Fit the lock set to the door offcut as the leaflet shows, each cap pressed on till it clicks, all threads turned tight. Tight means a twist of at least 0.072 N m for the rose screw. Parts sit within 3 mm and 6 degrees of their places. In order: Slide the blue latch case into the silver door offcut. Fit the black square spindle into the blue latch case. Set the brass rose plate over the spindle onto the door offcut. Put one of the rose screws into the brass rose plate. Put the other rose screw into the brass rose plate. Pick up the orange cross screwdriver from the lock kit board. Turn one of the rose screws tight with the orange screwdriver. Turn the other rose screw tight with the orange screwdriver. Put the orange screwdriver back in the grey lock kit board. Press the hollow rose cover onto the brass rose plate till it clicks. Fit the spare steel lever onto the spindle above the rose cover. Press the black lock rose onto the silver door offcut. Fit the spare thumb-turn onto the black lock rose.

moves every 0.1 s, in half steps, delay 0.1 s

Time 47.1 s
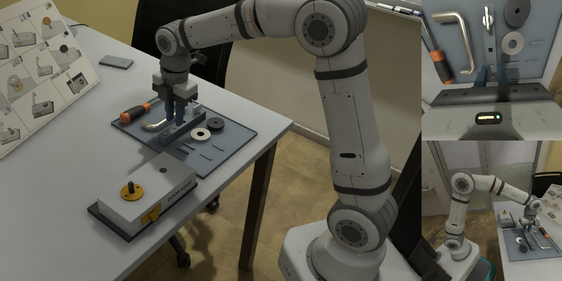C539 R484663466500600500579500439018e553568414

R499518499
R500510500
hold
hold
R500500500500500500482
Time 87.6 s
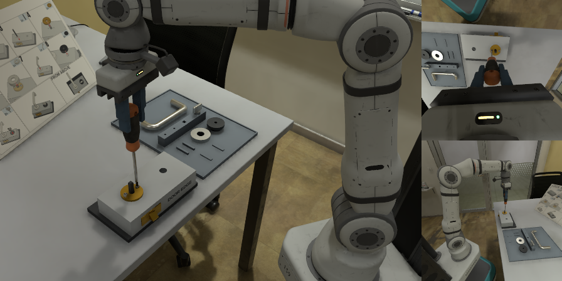C539 R470618402500600500441500419031e562562392

R500506500500622500500
R500506500500624500500
R500506500500624500500
R500506500500622500500
R500506500500622500500
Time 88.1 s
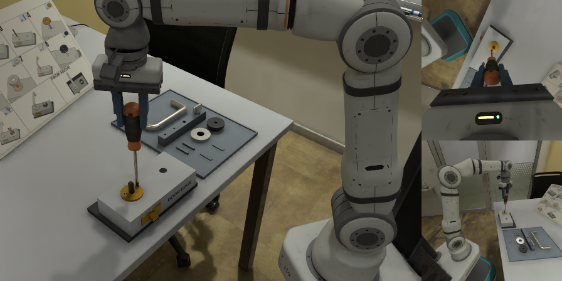C539 R470618402500600500401500513031e562562392

R499506501500622500500
R497504500499614499500
R497498500500576500500
R500492500500524500500
R500490500500460500500
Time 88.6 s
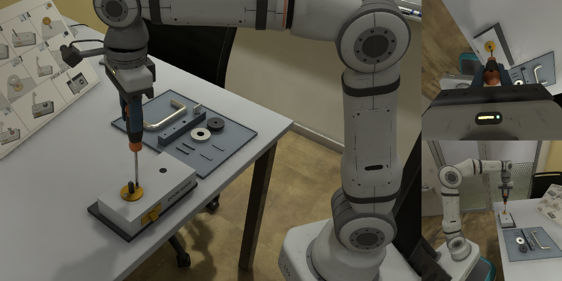C539 R470618402501600500454500589031e562562392

R500494500500410500500
R500498500500386500500
R500498500500380500500
R500498500500380500500
R500500500500380500500
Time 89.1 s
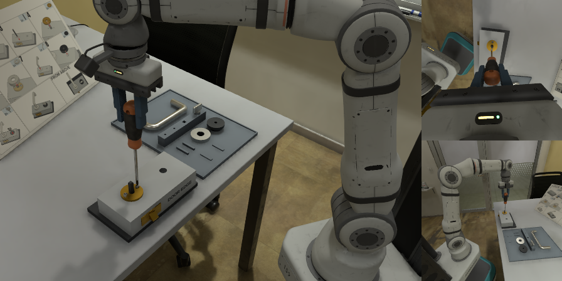C539 R470617402500600500406500535031e562562392

R500500500500380500500
R500500500500380500500
R500500500500380500500
R503498500500380500500
R501498501500380500500
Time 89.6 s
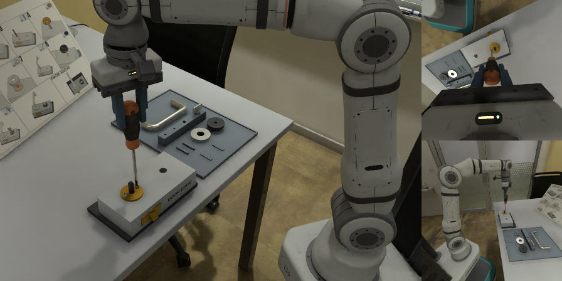C539 R470617402500600500432500427031e562562392

R500500500500380500500
R500500500500380500500
R500500500500380500500
R500498500500380500500
R500500500500380500500
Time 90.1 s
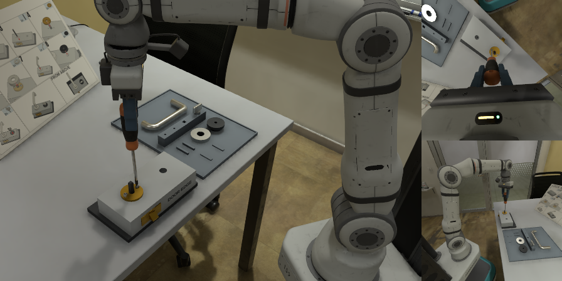C539 R470617402500600500531500405031e562562392

R500500500501380501500
R500500500501380501500
R500498500500380500500
R500498500500380500500
R500500500500380500500
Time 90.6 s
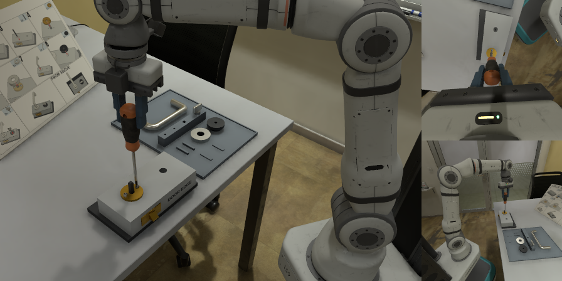C539 R470617402500600500596500472031e562562392

R501500499501388501500
R500506500500428500500
R500512500500470500500
R500512500
hold
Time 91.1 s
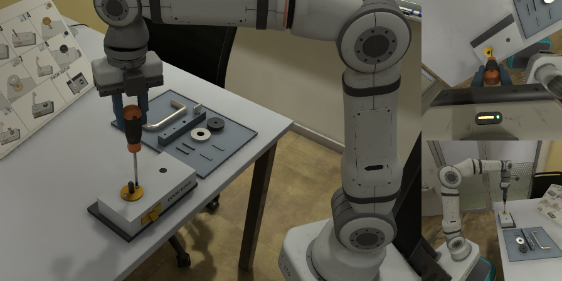C539 R470618402500600500589500545031e562562392

hold
hold
R500506500500548500500
R500506500500596500500
R499506501500620500500
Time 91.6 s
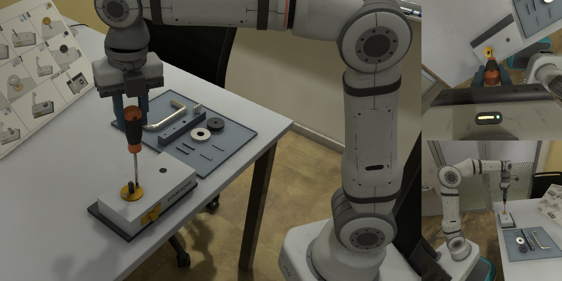C539 R470618402500600500597500526031e563562392

R497506500500622500500
R497506500500622500500
R499506501500622500500
R499506501500622500500
R499506501500624500500
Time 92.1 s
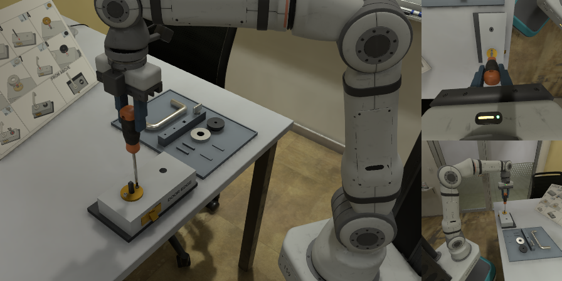C539 R470618402500600500569500428031e562562392

R500506500500624500500
R500506500500622500500
R499504501500622500500
R497504500500622500500
R499504501500622500500
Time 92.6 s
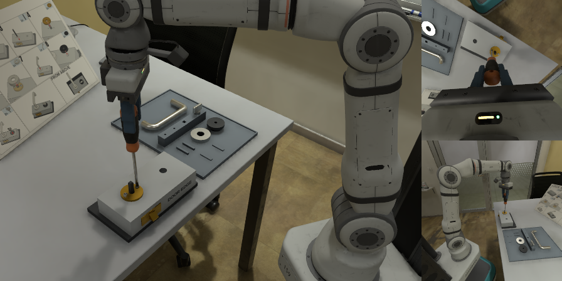C539 R470618402500600500480500402031e563562392

R500504500500622500500
R500504500500624500500
R500504500500624500500
R500504500500622500500
R499504501500622500500
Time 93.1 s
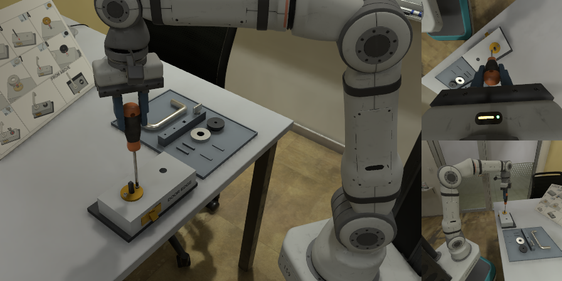C539 R470618402500600500404500471031e562562392

R499504501500622500500
R499504501500622500500
R500504500500622500500
R500504500500616500500
R500496500500576500500
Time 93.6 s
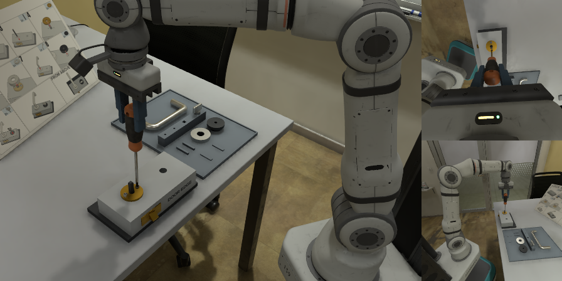C539 R470618402500600500428500570031e562562392

R500490500500524500500
R500490500500460500500
R500494500500410500500
R500498500500386500500
R500498500500380500500
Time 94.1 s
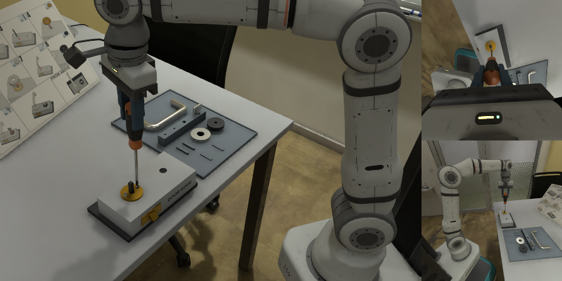C539 R470617402500600500429500571031e562562392

R500500500500380500500
R500500500500380500500
R500500500500380500500
R500498500500380500500
R500498500500380500500
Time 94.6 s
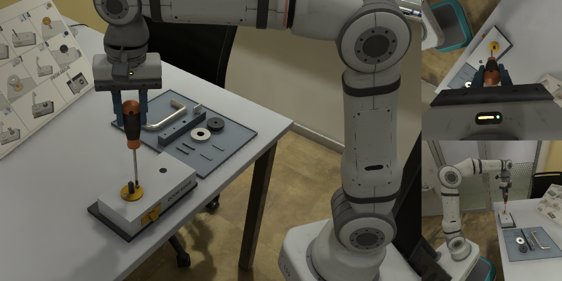C539 R470617402500600500404500472031e562562392

R500500500500380500500
R500500500500380500500
R500500500501380501500
R500498500501380501500
R500498500500380500500
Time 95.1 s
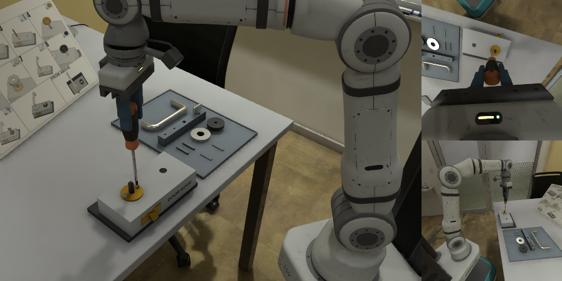C539 R470617402499600500489500401031e563562392

R500500500500380500500
R500500500500380500500
R503498500500380500500
R500498500500380500500
R500500500501380501500
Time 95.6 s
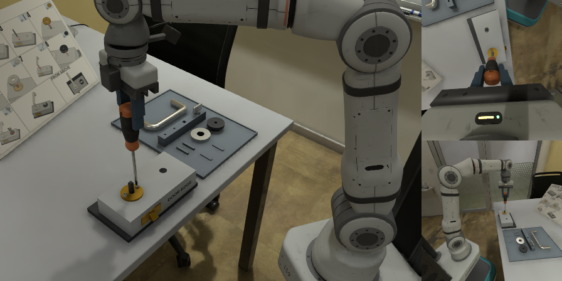C539 R470617402500600499582500443031e562562392

R500500500501380501500
R500500500500380500500
R500500500500388500500
R500506500500426500500
R503512500
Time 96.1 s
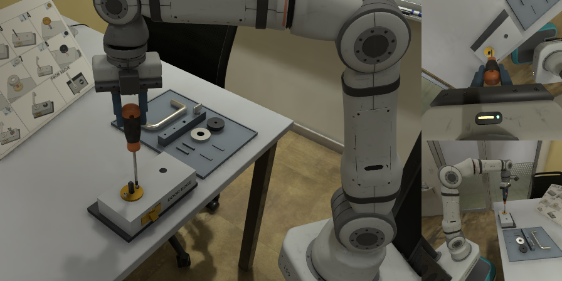C539 R469617402500600500594500533031e562562392

R500512500
hold
R500504500500500500500
hold
R500504500500508500500
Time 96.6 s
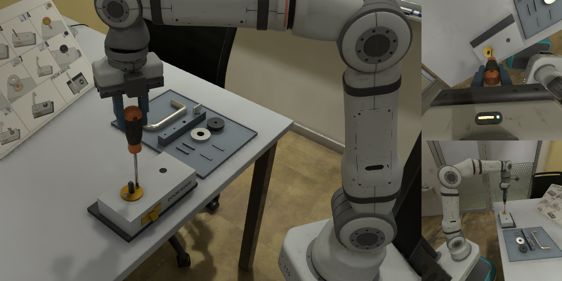C539 R470618402500600500589500545031e562562392

R497504500500548500500
R497504500500592500500
R499504501500616500500
R499504501500622500500
R499504501500622500500
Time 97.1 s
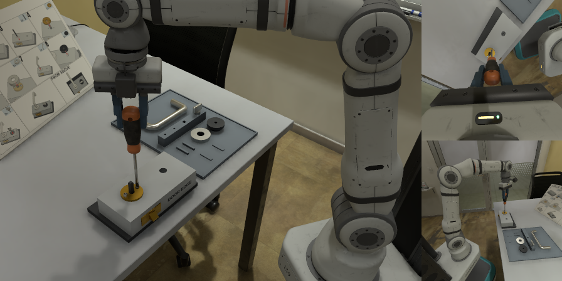C539 R470618402500600500600500495031e562562392

R500504500500622500500
R500504500500622500500
R500504500500624500500
R497504500500624500500
R499504501500622500500
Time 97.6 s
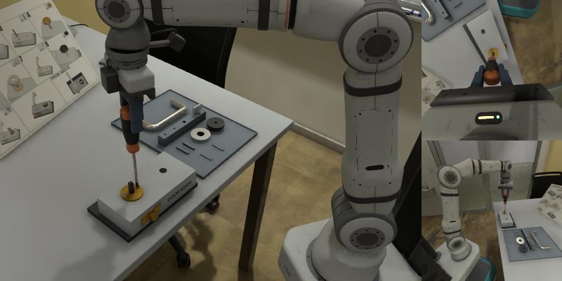C539 R470618402500600500543500410031e563562392

R499504501500622500500
R499504501500622500500
R500504500500622500500
R500504500500622500500
R500504500500622500500
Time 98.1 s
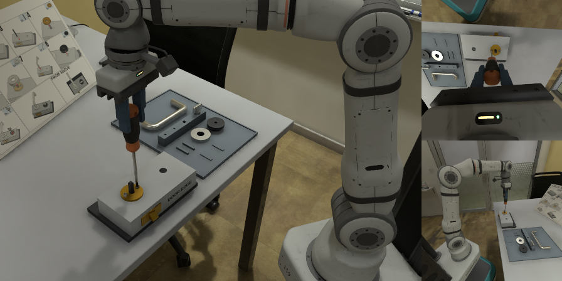C539 R470618402500600500433500426031e563562392

R497504500500618500500
R499504501500592500500
R499504501500562500500
R500504500500546500500
R500504500500542500500
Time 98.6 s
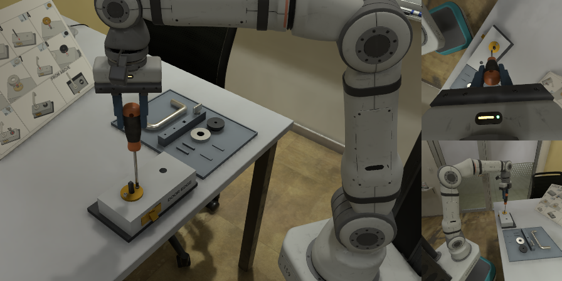C539 R470618402500600500400500492031e562562392

R500504500500542500500
R499504501500546500500
R497504500500572500500
R497504500500602500500
R500504500500618500500
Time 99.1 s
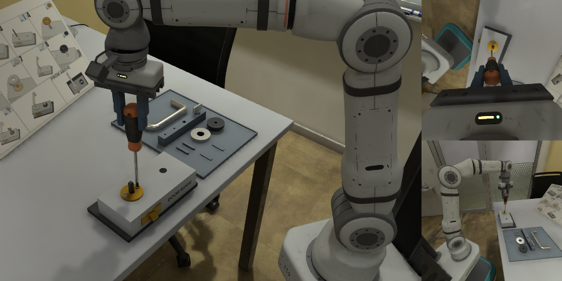C539 R470618402500600500406500535031e562562392

R500502500500614500500
R500496500500576500500
R500488500500524500500
R500488500500458500500
R500494500500410500500
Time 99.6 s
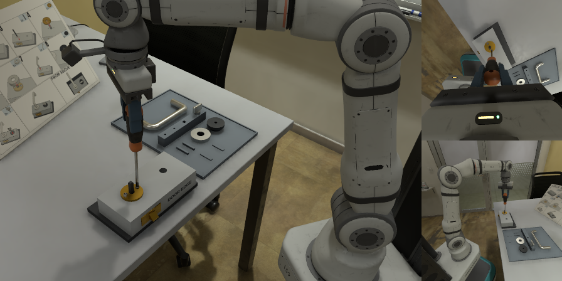C539 R470618402500600500453500588031e562562392

R499500501500386500500
R500498500500380500500
R500498500500380500500
R500500500500380500500
R500500500500380500500
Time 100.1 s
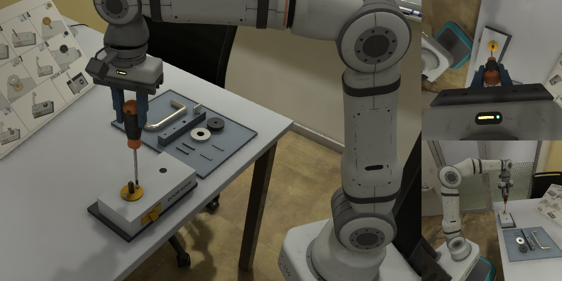C539 R470617402500600500400500504031e562562392

R500498500500380500500
R500498500500380500500
R500500500500380500500
R500500500500380500500
R500500500500380500500
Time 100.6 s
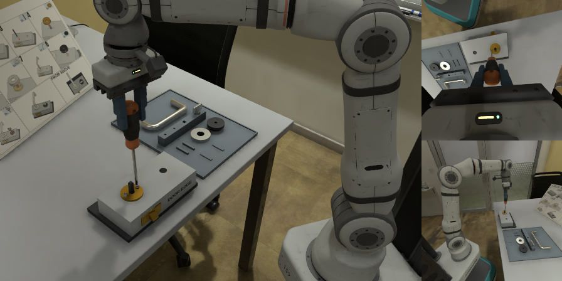C539 R470617402500600500449500414031e562562392

R500500500500380500500
R500500500500380500500
R501498499501380501500
R500498500501380501500
R501498501500380500500
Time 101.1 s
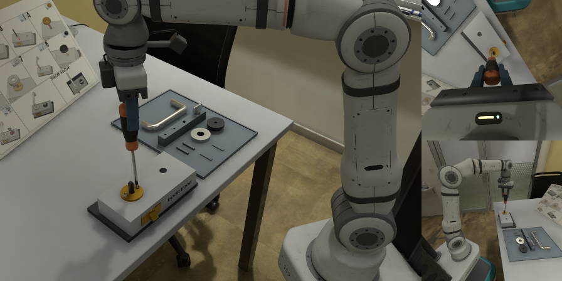C539 R470617402499600500551500414031e563562392

R500500500500380500500
R500500500500380500500
R501498499500380500500
R500500500500380500500
R500500500501388501500
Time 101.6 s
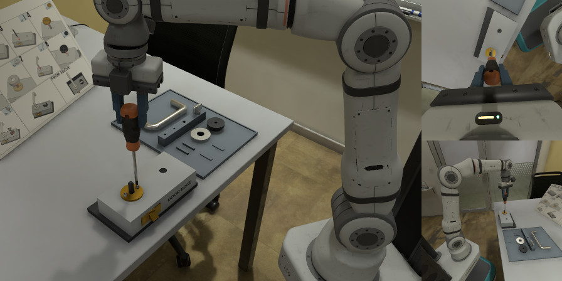C539 R470617402500600500600500503031e562562392

R500506500501428501500
R500512500500470500500
R500512500
hold
hold
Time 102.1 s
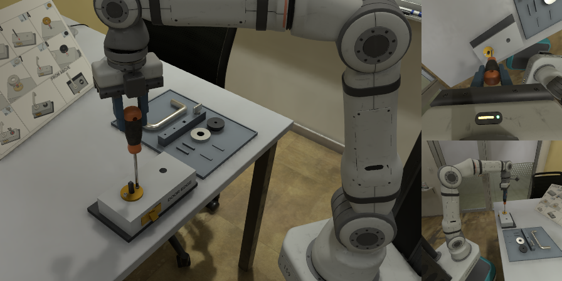C539 R470618402500600500589500545031e562562392

R500502500500548500500
R500502500500596500500
R500504500500620500500
R500504500500622500500
R499504501500622500500
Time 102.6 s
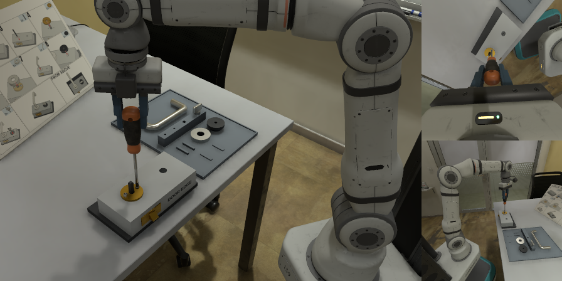C539 R470618402500600500600500494031e562562392

R499504501500622500500
R499504501500622500500
R500504500500624500500
R500504500500624500500
R499504501500622500500
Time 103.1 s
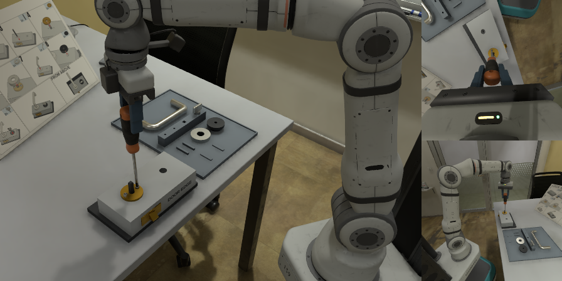C539 R470619402500600500543500410031e563562392

R499504501500622500500
R499504501500622500500
R500504500500622500500
R500504500500622500500
R500504500500622500500
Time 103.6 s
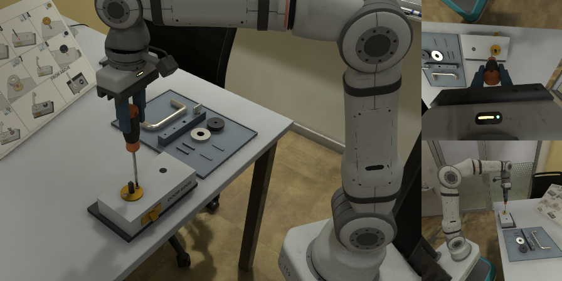C539 R470619402500600500433500426031e563562392

R499504501500618500500
R500500500500482500500
hold
hold
hold
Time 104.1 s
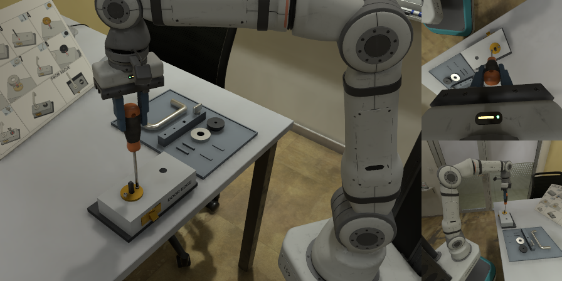C539 R470619402500600500417500444031e563562392

hold
R500502500
R500504500500504500500
R500506500500526500500
R500506500500548500500
R500506500500540500500
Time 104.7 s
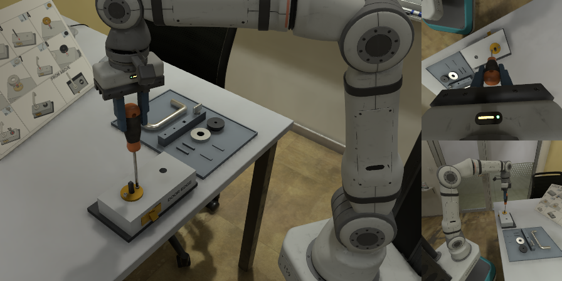C539 R470619402499600500414500449031e563562392

hold
R499506501500506500500
hold
hold
hold
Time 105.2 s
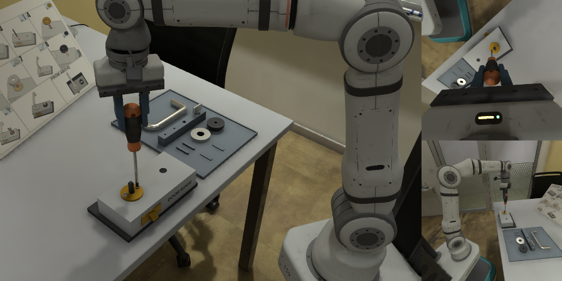C539 R470619402499600500406500465031e563562392

R500496500
R500484500500500500500
R499464499500488500500
R499448499500472500500
R496460496500450500500
R496474496500432500500
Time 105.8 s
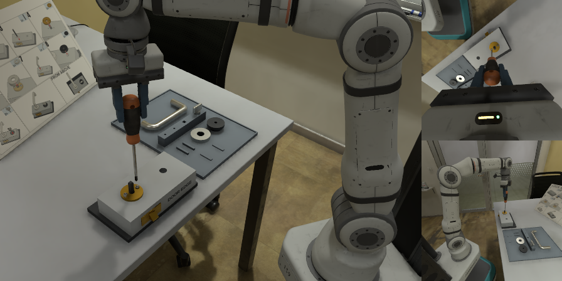C539 R470613402500600500410500457031e562562392

R496484496500422500500
R496492496501420499500
R495496494501420499500
R495498494500420500500
R496498496500420500500
